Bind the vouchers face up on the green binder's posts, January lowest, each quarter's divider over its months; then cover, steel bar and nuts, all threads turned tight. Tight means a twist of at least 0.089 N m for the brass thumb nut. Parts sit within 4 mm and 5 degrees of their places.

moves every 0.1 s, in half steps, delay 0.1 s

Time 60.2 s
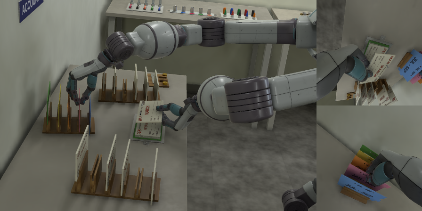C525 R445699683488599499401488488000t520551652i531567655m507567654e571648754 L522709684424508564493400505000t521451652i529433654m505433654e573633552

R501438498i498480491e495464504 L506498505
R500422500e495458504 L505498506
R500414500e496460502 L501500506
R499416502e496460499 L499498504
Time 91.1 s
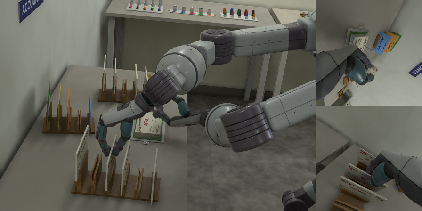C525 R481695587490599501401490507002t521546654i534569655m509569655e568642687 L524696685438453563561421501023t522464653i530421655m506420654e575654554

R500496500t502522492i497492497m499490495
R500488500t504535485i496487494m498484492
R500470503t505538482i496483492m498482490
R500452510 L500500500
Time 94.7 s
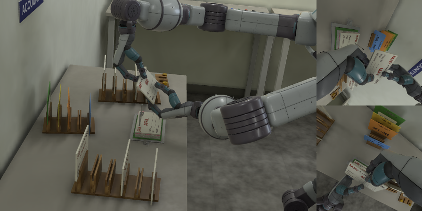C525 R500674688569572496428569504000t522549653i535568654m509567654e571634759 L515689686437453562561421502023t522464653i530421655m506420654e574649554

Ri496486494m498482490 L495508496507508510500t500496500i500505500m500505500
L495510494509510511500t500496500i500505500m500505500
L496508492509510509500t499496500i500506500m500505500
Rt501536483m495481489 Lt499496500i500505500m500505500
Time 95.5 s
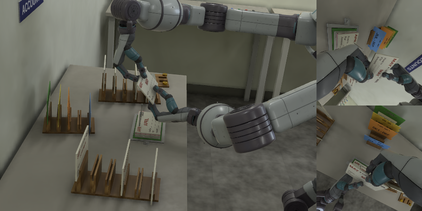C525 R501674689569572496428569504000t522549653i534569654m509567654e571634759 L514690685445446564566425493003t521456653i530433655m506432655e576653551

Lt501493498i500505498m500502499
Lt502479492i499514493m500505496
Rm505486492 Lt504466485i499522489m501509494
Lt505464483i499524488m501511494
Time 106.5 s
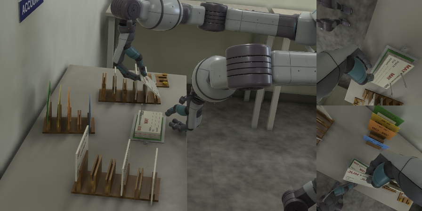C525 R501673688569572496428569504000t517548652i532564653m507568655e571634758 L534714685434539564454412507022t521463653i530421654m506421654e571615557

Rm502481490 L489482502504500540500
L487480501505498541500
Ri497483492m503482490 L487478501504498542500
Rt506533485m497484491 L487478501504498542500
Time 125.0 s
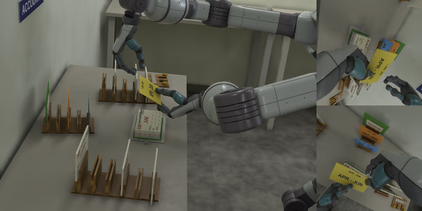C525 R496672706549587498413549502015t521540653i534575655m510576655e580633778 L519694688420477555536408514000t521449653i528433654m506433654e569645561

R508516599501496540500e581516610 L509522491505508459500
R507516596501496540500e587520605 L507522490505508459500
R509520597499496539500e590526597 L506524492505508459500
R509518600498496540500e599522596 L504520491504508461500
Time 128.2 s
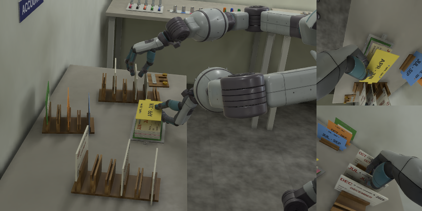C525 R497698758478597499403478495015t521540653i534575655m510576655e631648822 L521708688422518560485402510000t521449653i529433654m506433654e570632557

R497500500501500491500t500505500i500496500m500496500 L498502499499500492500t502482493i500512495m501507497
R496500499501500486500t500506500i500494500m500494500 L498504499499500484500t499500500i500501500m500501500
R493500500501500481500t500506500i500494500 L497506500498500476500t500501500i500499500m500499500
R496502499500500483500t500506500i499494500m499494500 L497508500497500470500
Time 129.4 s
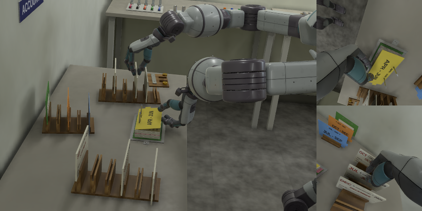C525 R497695758491600499401491494000t521549652i534567654m506568654e625646820 L527714687431541560457410511020t521463653i529424653m506420654e569624559

R500428473 L521518498
R503422455 L524504498500500500500
R503420438501500496500 L521486498501502508500
R501428430500500490500e448472473 L516478499501502516500
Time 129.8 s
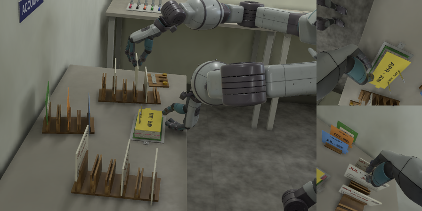C525 R497680750491600499401491495000t521549652i534567654m506568654e621642818 L532715687431540560458410512022t521463653i529421655m506420654e569625558

R501450417500502480500e429472459 L504478498504502525500
R499474413499504470500e416474445 L494480498505500533500
R498492407501504461500 L488480496504500540500
R494494405500504458500 L485474497504500542500
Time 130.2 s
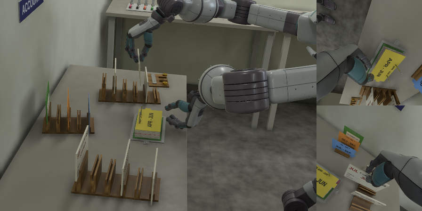C525 R498673733509600499400509497000t521549652i534567654m506568654e606637808 L531710687424524561478403510022t521463653i529421655m506420654e571630556

R497500404500504458500 L490480497505502541500
R499500406500504458500t505534483i495481491m502483491 L487480498507502542500
R499500406500506458500e415484402 L487478498506502543500
R500500404500506458500e420482398 L487478498506500543500
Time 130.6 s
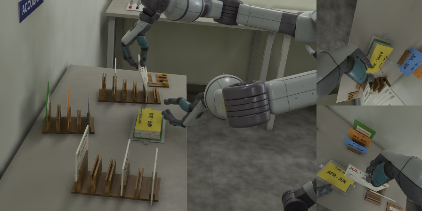C525 R499673714537593498407537500000t521549652i531567654m512568653e588635789 L528704686422500563506400507022t521463653i529421655m506420654e573640553

R497500404500504458500t504534484m495486493 L485480497506500543500
R500502407500504458500 L485482497504500542500e508544496
R500502414500504463500 L482480497504502542500e508540499
R499500426501504468500m498484492 L484478498505502541500e508538499
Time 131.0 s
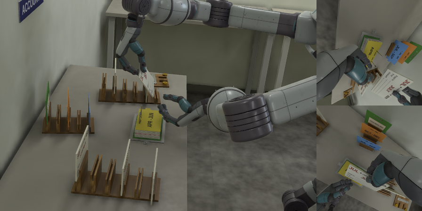C525 R500673695562579496421562503000t519549652i530567654m508568654e575633768 L525699686426476563535406505022t521463653i529421655m506420654e574648553

R501502451501502478500 L484482498505502541500e508540499
R500500473501502488500 L481478499506502539500e508536503
L478476499505500531500e503520502
L474472501502500521500
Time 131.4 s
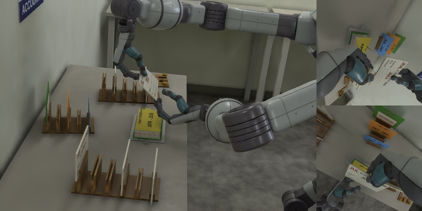C525 R501673688570572496428570504000t519549652i530567654m506568654e571632758 L521694685435456562557418502022t521463653i529421655m506420654e575654553

L469470502
L466472503
L473478500
L483486500500500500500
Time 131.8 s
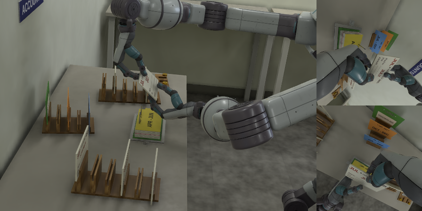C525 R501673689569572496428569504000t519549652i530567654m506568654e571632759 L516688686437453562561421502022t521463653i529421655m506420654e575651553

L492494501
hold
L500500500
hold
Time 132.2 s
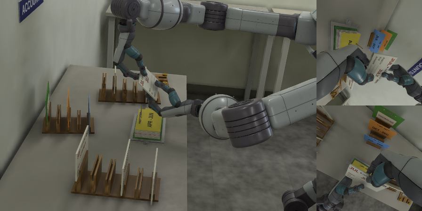C525 R501673689569572496428569504000t519549652i530567654m506568654e571632759 L515687686437453562561421502022t521463653i529421655m506420654e575651553

Rt504534484
L500502503500498503500t500497500i500504500m500504500
L500504507504496505500t500496500i500505500m500505500
L501504508505496506500t500496500i500506500m500505500
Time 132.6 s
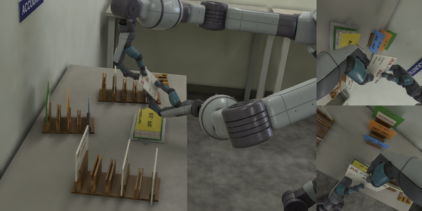C525 R501673689569572496428569504000t519549652i529567654m506568654e571632759 L515687686437452561562421502017t521461653i529423655m506423655e574652554

L500504507505498504500t500496500i500506500m500505500
L502502504503500502500t500497500i500506500m500505500
Lt500497500i500506500m500505500
Lt500496500i500506500m500505500
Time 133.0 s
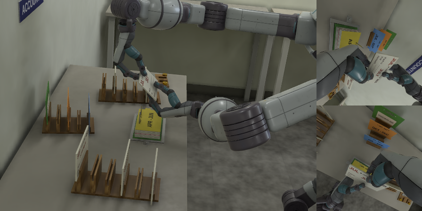C525 R501673689569572496428569504000t519549652i529567654m506568654e571632759 L515688687438449560564423500007t522457653i529430655m506429655e574654555

L500500500i500505500m500505500
Lt500496500m500505500
Lt500494498i500506498m500502499
Lt502479492i500514493m501505496
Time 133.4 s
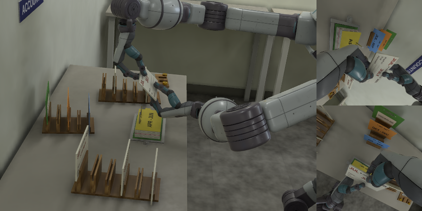C525 R501673689569572496428569504000t519549652i529567654m506568654e571632759 L515688687438449560564423500002t522456654i530434655m505433655e574654555

Lt504466485i499522489m501509494
Rt503533485 Lt504464483i499524488m501511494
Rt502526489i500484493m501487493 Lm501512494
Rt501509497i500495498m501496498 L500500500500498500500
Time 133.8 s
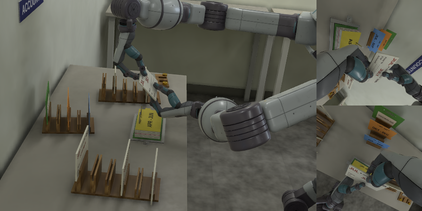C525 R501673689569572496428569504000t519549652i530567654m506568654e571632759 L515688687438449560564423500000t521453652i529435654m506433654e574654555

Rt501500500i500501500m500501500 Lt505466484i499525488
Rt500499500
R498498499i499501500m499501500
R493494500 L504504501501502498500
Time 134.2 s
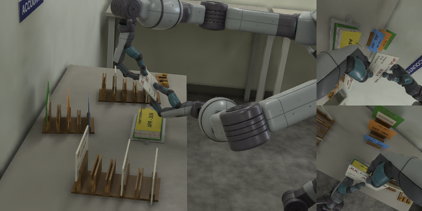C525 R500672689569572496428569504003t519546653i530569654m506570654e571632759 L515688687437449559564423501000t522453652i531435655m507433654e574655556

R487486501t500498500i499503500m499503500 L508508499
R480480498500500507500t501494500i501506500m500506500 L514516498500500490500
R474478491501500516500t502494500i503506500m502506500 L517518497498500482500
R475482487501500526500i503503500m503503500 L516518499495502472500e497472493
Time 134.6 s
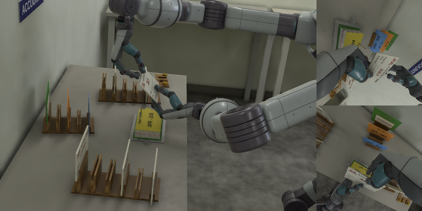C525 R497669688566575496425566505012t520542653i530574654m506575654e570630757 L517691687435453559558419500000t522453652i531435655m507433654e575655555

R478486482503500534500i503501500 L511518498495502467500e495460494
R481490482502500538500 L510516497495502462500
R482492480504500540500m501500500 L510518497496502460500
R482492480502500538500i501500500 L508516496496502460500
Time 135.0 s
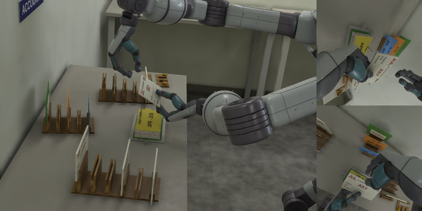C525 R491668685546589497411546505015t521540653i533575654m508576654e572629761 L519695687426472561537407502000t522453652i531435655m507433654e574647553

R482492477502500541500e512494528 L507518497495500459500
R482492477501500540500e511496525 L507516497494502461500
R482492480501500540500e513498527 L508516499494502461500
R482494480502500538500 L507516497495502462500
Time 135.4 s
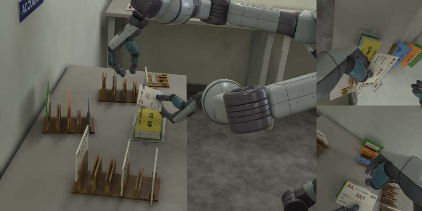C525 R487666680520598499402520506015t521540653i534575654m509576654e574628766 L520700686422494562511401504000t522453652i531435655m507433654e573637552

R482498480504500540500 L506516499496502465500
R482496480502500538500 L503510500498502476500
R484498481502500536500 L501506498498500486500
R489496485500500527500 L501504498499500492500
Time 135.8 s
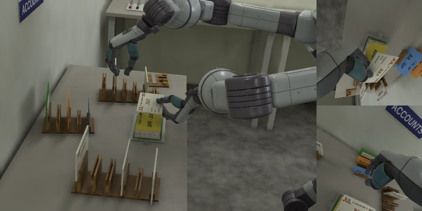C525 R482665676494600501400494506015t521540653i534575654m509576654e575630769 L522703686423509563493400505000t522453652i531435655m507433654e572630553

R494498488500500517500
Lt506466484
R498502499500500503500
hold
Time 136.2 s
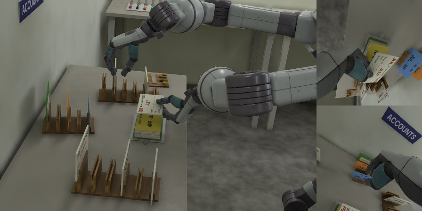C525 R481665675486599501401486506015t521540653i534575654m509576654e576631770 L522703686423510563491401505000t522453652i531435655m507433654e572629553

hold
hold
L500502500500500497500
L500506500499500492500
L500510500498500489500
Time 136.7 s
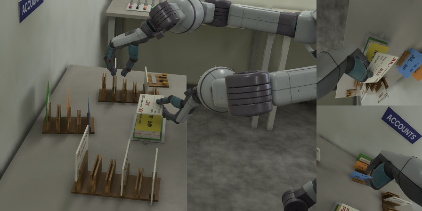C525 R481665675486599501401486506015t521540653i534575654m509576654e576631770 L522703686423512563490401506000t522453652i531435655m507433654e572628553

L500514500499500487500
L500516500500500490500
L498516499
L497512500
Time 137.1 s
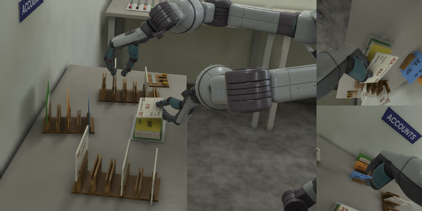C525 R481665675486599501401486506015t521540653i534575654m509576654e576631770 L522706686424517563483402506000t522453652i531435655m507433654e572627554

L496508505
L496506505
L496506505
L500506500
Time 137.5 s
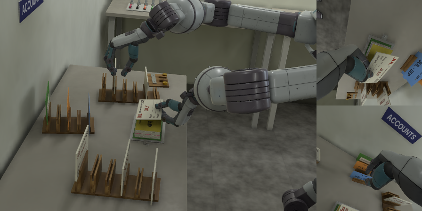C525 R481665675486599501401486506015t521540653i534575654m509576654e576631770 L521708686424518563482402506000t522453652i531435655m507433654e571628555

L501504498
hold
hold
hold
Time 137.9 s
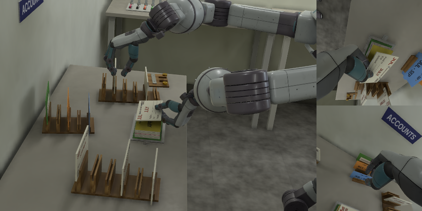C525 R481665675486599501401486506015t521540653i534575654m509576654e576631770 L521709686424518563482402506000t522453652i531435655m507433654e571629555

L501500498499500502500t505474489i498519491m500509496
Lt501491497i499507497m500503498
L500502500t499500500i499500500m500500499
L500502500500500497500t499500500i497499500m500499500
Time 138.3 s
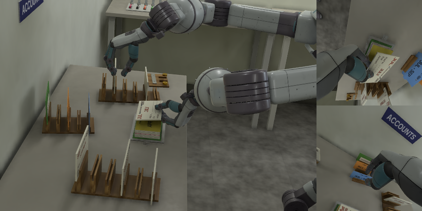C525 R481665675486599501401486506015t521540653i534575654m509576654e576631770 L521709686424517563483402507001t523455653i533434655m507433654e571629555

L500502500500500490500i499499500m500499500
L500500500500500483500t500500499m500499500
L497502500498500472500t500502499i499497499m500497500
L499504502497500466500t500507499i500491499m500493500
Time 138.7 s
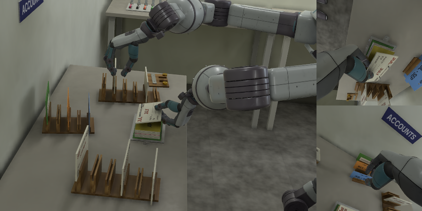C525 R481665675486599501401486506015t521540653i534575654m509576654e576631770 L521710686427526563472404507004t523456652i532432655m507431654e571624556

L504504501498500469500t499510500i499485499m500490500
L514508498498500476500t499507501i498488500m499492501e497460515
L520512497t499502501
L521520498i499495501
